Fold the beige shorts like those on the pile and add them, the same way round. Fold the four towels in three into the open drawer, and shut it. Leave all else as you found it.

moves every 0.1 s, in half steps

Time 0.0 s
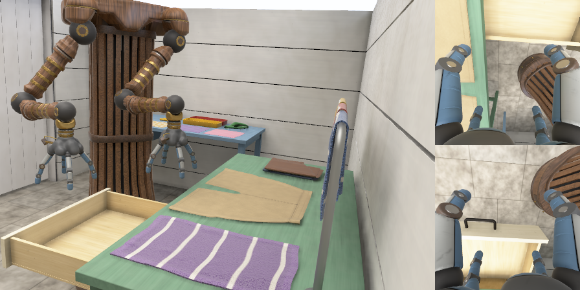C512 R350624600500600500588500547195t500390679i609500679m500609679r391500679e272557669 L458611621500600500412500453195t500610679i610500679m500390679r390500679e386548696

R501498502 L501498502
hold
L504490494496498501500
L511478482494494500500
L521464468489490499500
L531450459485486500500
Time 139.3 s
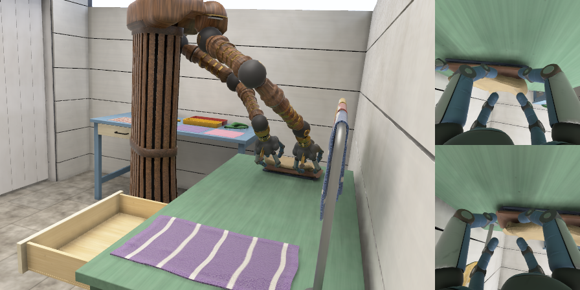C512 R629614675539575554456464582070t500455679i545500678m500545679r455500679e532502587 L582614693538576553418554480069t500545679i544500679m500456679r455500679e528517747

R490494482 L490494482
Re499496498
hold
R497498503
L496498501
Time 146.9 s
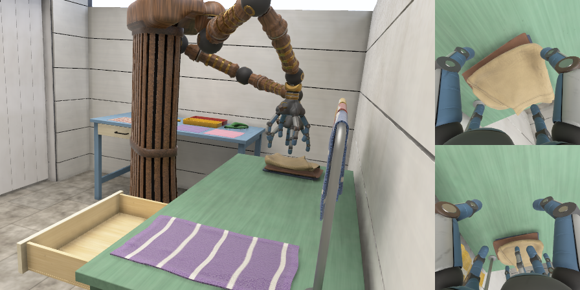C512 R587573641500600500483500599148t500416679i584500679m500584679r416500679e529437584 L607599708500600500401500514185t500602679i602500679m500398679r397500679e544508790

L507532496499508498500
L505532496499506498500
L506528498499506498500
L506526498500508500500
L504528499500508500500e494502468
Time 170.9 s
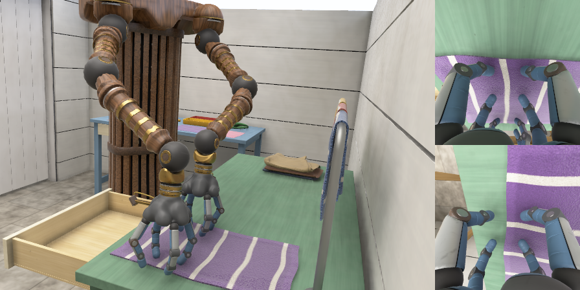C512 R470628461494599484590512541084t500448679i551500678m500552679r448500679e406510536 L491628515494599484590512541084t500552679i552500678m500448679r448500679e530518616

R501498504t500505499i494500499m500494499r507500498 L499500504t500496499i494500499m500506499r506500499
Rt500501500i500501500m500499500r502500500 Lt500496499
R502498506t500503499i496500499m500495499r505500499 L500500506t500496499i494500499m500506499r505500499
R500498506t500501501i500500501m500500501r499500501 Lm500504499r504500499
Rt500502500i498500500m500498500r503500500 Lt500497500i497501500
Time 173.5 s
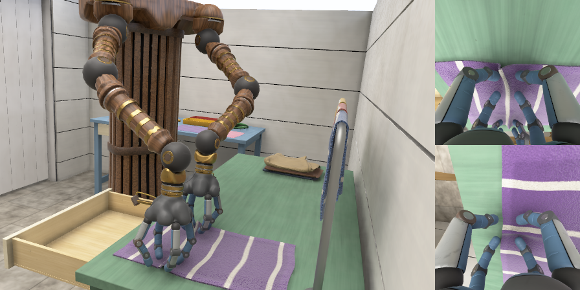C512 R471629463494599484590512541059t500460678i539500677m499539678r462500678e406510536 L491629517494599484590512541053t500537677i535500677m500464677r464500677e532519618

Rt500501500i501500501m501500501r499500500 Lm500502500
Rt500501500i500500501m501499500r501500500 Lt500499500r502500500
Rt500502500i498500500m500498500r502500500 Lt500499500i498500500m500502500
R499498504t500499501i502500501m500502501r498500501 L499498504
Rt500502499i497500499m500497499r503500499 Lt500499500r501500500
Rt500500501i501500501m500501501r498500501
Rt500502500i499500500m500498500r503500500 L501500504
R499498504t500500501i501501501m500501501r499500501 Lt500499500i499500500m500501500r501500500
R500498506t500501500i499501500m501499500r502500500 L501498504
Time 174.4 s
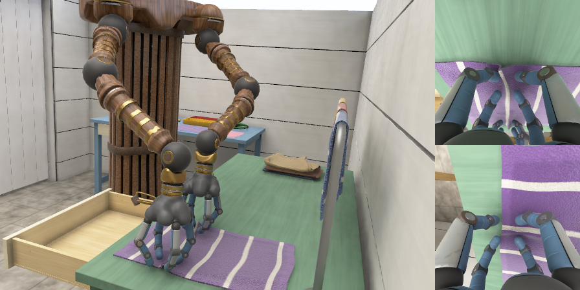C512 R471629463494599484590512541055t500463679i537499678m499537678r464500678e405510536 L491629517494599484590512541048t500535677i533499677m500467677r466500677e532519618

Rt500503499i496501499m501496499r505500498 Lt500499500r501500500
Rt500501500i501500501m501501501r501500500 Lt500499500i499501500m500501500r501500500
Rt500503499i498500499m501497499r504500499
Rt500500501i501500502m500501502r498500502 L502498506t500499500i499500500m500501500r501500500
R502498506t500501500i499500500m500499500r501500500 Lt500499500i498500500m500501500r501500500
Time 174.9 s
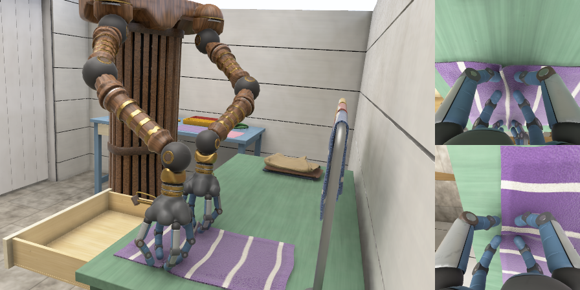C512 R471629463494599484590512541051t500465678i535500677m500535678r467500678e405510536 L491629517494599484590512541046t500534677i532500677m500468677r468500677e533519618

Rt500502499i497500499m500496499r503500499 L502500506
R500498506t500499500i502501501m501501501r499500500 Lt500499500m500501500r501500500
Rt500502499i498501499m501497499r503500499 Lm500502500r501500500
R499498504t500500501i502501501m501501501r499500501 L499498504r502500500
R502498506t500499500i501500500 L500498506i499500500
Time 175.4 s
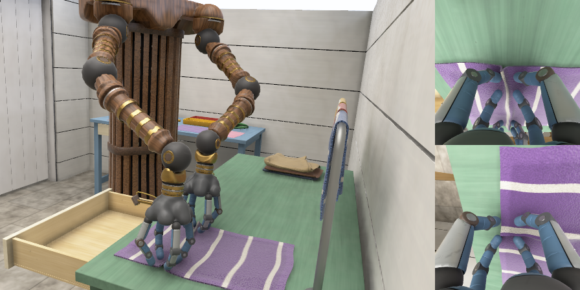C512 R471629464494599484590512541047t500466678i534500677m500533678r468500678e405510536 L491629518494599484590512541043t500532677i530500677m500470677r469500677e533519618

Rt500502499i497500499m500496499r503500499 Lt500499501
Rt500501501i499500502m500500502r500500501 Li499500500
R499498504t500502500i499501500m500498500r503500499 Lt500499500m500501500r501500500
Rt500502500i498501500m500497499r504500499 Lt500498500i498501500m500502500r502500500
Rt500500501i501501500m501500500r501500500
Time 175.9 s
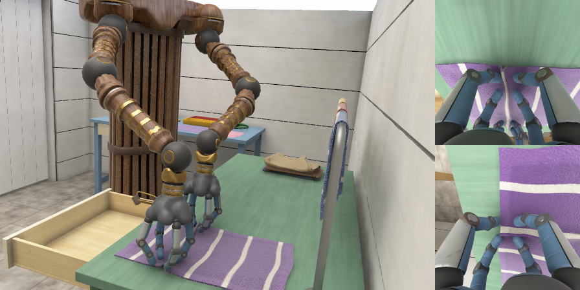C512 R472629464494599484590512541044t500467678i532500677m499531678r470500678e405510536 L492629518494599484590512541040t500530677i529500677m500471677r471500677e533519619

Rt500501501i500500501m501501501r499500501
Rt500501500i499500500m501499500r500500501 Lt500499500i498500500m500502500r502500500
R502498506t500503498i496500499m500496499r504500499 L501500504t500499500
Rt500502500i498500501m500499501r500500501 L502500506i498500500
R500498506t500502500i499500500m500499500r502500499 Lt500498500m500502500
Rt500503499i498500499m501498499r503500498 Li498500500r501500500
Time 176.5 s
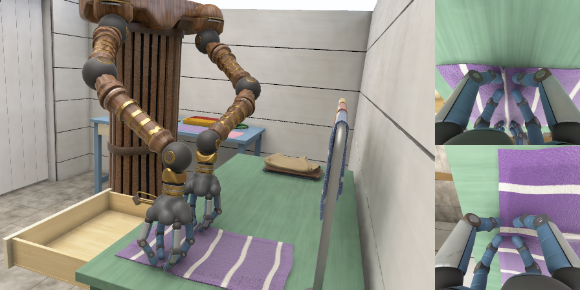C512 R472629464494599484590512541039t500470678i530500678m499529678r471500678e405510536 L492629518494599484590512541035t500528677i527499677m500473677r473500677e534519619

Rt500499500i501500500m501500500r501500500
Rt500500501i500501501m501500501r499500501 Lt500499500i498501500r502500500
R499498504t500500501i500501500m501500500r499500500 L499498504m500501499
Rt500503499i497500499m500497499r503500499 Lt500498499i498501499
Rt500501500i502500501m500502501r499500501 L501500504m500502499r502500499
R501498504t500502499i498500500m500498500r503500500 Lt500499500m500501500
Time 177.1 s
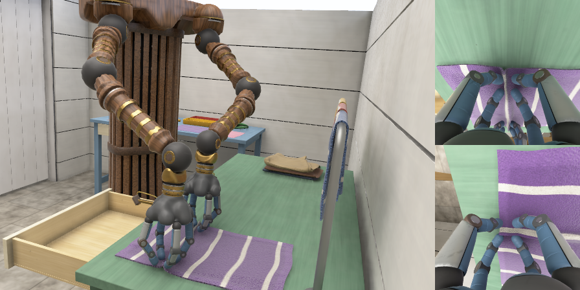C512 R472629465494599484590512541036t500472678i529499677m499528678r473500678e405510536 L492630519494599484590512541030t500526677i524500676m500476676r476500677e534519619

Rt500500501i502501502m501501502r499500502 L501498504t500499500
R502498506i501501501m501501501r501500500 L500498506
Rt500503499i497501499m500496499r504500498
Rt500501500i501501501m500501501r501500500
Rt500501500i499501501m500499501
R499498504i500501500m501500500r500500501
Rt500503499i497501499m501496498r504500498 L501500504
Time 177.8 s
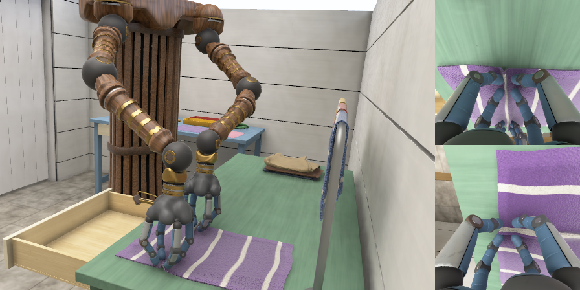C512 R472629465494599484590512541032t500474679i527499678m499526678r474500679e405510536 L492630519494599484590512541029t500525677i524500676m500476676r476500676e534519619

R500500506t500502500i497501500m501499500r501500500 L502500506
Rt500502499i498501499m501497499r503500499
Rt500502499i496501499m501496499r504500499
Rt500499501i502501501m501502501r498500501
Rt500501500i498501500m501498500r502500500
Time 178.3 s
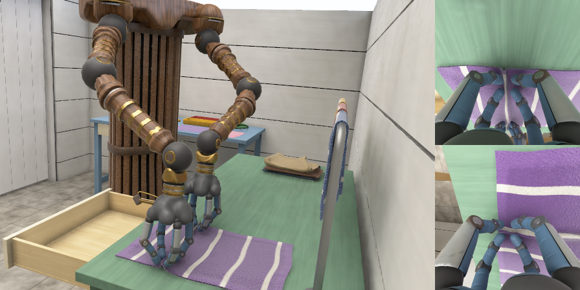C512 R472629465494599484590512541027t500476678i525499677m500523677r477500678e405510536 L492630519494599484590512541029t500525677i524499676m500476676r476500676e535519619

Rt500502499i497501499m500498499r502500499 Li499501500
Rt500499500i502501501m500502501r499500500
Ri501500502r497500501
Rm501503502
Rt500499501i501500502
hold
Rt500503499i496500498m500497498r505500498
R500500506t500501500i501500500m500501500r499500500 L501500504
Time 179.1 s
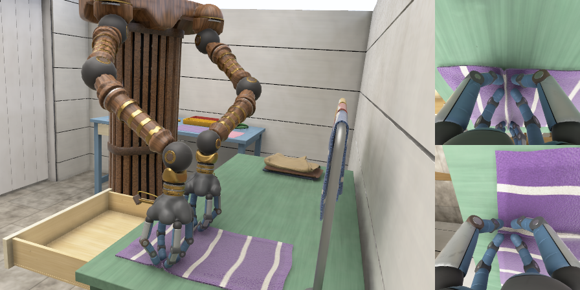C512 R472629465494599484590512541029t500475679i523500678m500524678r476500678e405510536 L492630519494599484590512541029t500525677i523499676m500476676r476500676e535519619

Rt500503498i496500498m500496498r504500498 L502500506
R502498506t500499501i501500501m501502502r499500501 L502500508
R502498506t500503501i498500502m501498502r503500501
R502498508 L500500506
R501500508t500505500i497501501m501497501r504500500 L501500508
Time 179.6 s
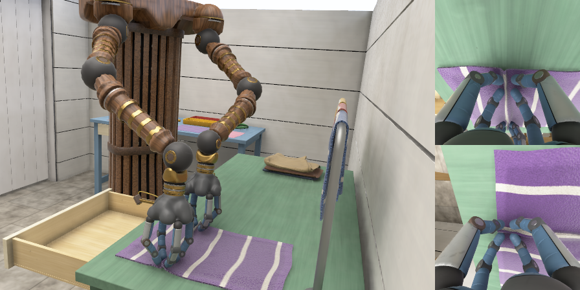C512 R472629466494599484590512541023t500478679i520498679m499521679r478500679e404510536 L492630520494599484590512541028t500524677i523499676m500476676r476500676e535519620

Rt500501500i499502500m501500500r501500500
R500500506t500504498i495502497m501495497r506500497 L502500506
Rt500504500i497502500m501496500r503500500 Lm500501500
Rt500502499i498501499m501498499r502500499 L502500506
Rt500502499i496501498m501496498r503500498
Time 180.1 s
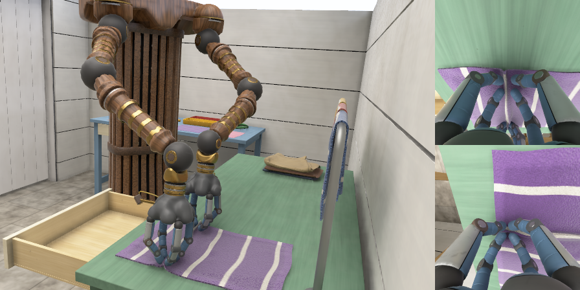C512 R473630467494599484590512541016t500483678i517499678m499518678r483500678e404510536 L492630520494599484590512541028t500524676i523499676m500476676r476500676e536520620

R499500503t500503498i494502497m501494497r505500497
Rr505500498
hold
hold
hold
L501502504
hold
hold
Lt500501501
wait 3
Lt500501501
hold
Lr501500500
hold
Rt500504498i493502497m501492497r506499497 Lt500498500i497502499m500504499r504500499
Rt500508496i488502494m501488494r511499494 Lt500495498i492502497m500508496r508500496
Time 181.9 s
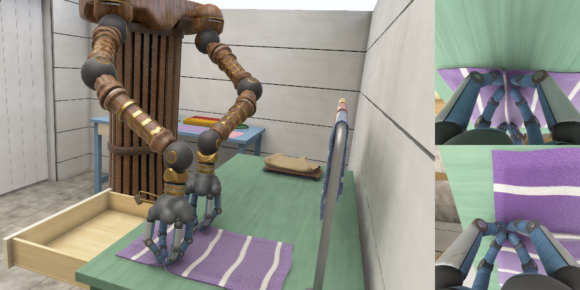C512 R473630467494599484590512541013t500484677i515498677m499517678r484501677e404510536 L493630521494599484590512541026t500523677i522498676m500477676r477500676e536520620

Ri487502493m501487493r512499494 Lt500494498i491502497m500509496r509500496
Li492502497m500507497r507500497
Lt500496498
Lt500496499m500504499r504500499
Rt500507496 Li498502500
hold
Lt500496498m499505498r505499498
Li497502499
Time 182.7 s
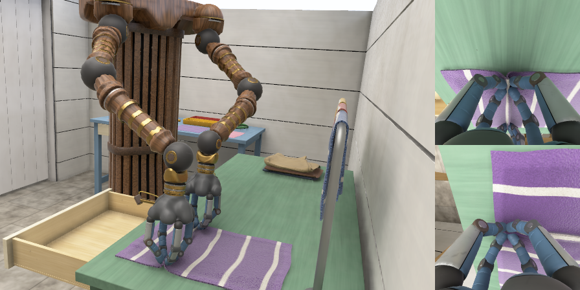C512 R473630467494599484590512541010t500485677i512497676m498515676r485501677e404510536 L493630521494599484590512541013t500518675i512498673m501485674r485501674e536520620

hold
Lm499505497
hold
R499492503 L499492504
R499476503 L499474504
R499460503e499476490 L501460504
R502454506 L501454504e513476494
R499452504 L501454504
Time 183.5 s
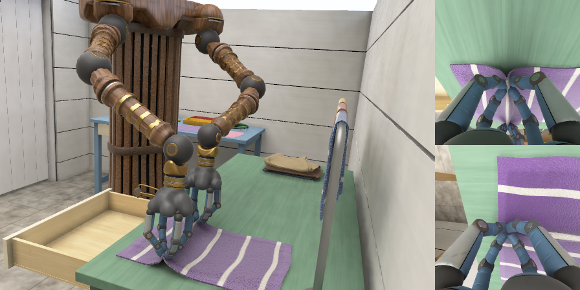C512 R472623466494598483590512541009t500486677i511497676m498514676r486501677e401505533 L492623521494598484590512541013t500518675i512498673m501485674r485501674e540516621

R499454504 L501454504
R499456504 L497456503
R499456504 L497456503
R499456503 L497458505
R497456505 L500458506r505499498
